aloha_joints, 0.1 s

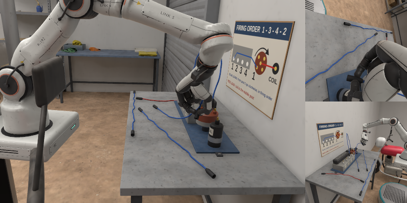R joints 5 36 72 -120 -101 54, 690 52 156, 38 12 -92, -72 66 -21, 1, tips 25 50 155, 26 79 156, 9 64 89, -14 61 79, -31 59 72. Torso joints 521. Base. Camera 582 -747 474, -7 94 -33, 99 9 4
[0.079, 0.628, 1.262, -2.096, -1.757, 0.944, 0.01, 0.025, 0.050, 0.155, 0.026, 0.079, 0.156, 0.009, 0.064, 0.089, -0.014, 0.061, 0.079, -0.031, 0.059, 0.072, 0.521, 0.000, 0.000, 0.000]

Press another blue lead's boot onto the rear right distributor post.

[0.093, 0.563, 1.392, -1.970, -1.559, 0.781, 0.00, 0.027, 0.069, 0.145, 0.030, 0.062, 0.146, 0.009, 0.065, 0.089, -0.014, 0.061, 0.079, -0.030, 0.059, 0.072, 0.521, 0.000, 0.000, 0.000]
